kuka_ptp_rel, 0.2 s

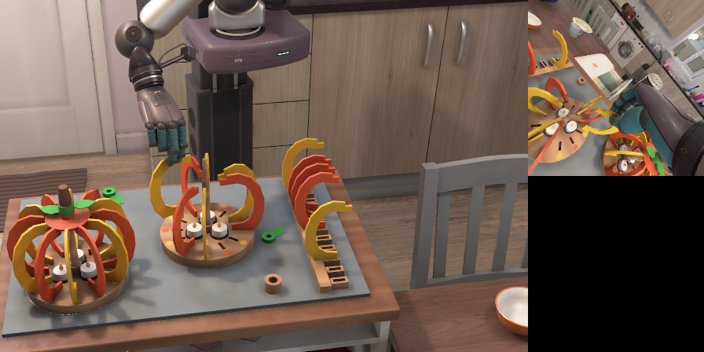R joints 10 48 -52 92 -88 -63 73, 543 -310 244, 12 -2 -99, 98 15 12, 2, tips 15 41 124, 21 57 124, 3 58 127, -10 40 66, -22 39 59. Torso joints 820. Base. Camera 1829 -634 1076, -77 31 -56, 37 93 1

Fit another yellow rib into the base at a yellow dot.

PTP_REL {A1 1.13, A2 2.32, A3 1.82, A4 0.33, A5 2.67, A6 0.81, A7 -2.95}
GRIP(0.0)
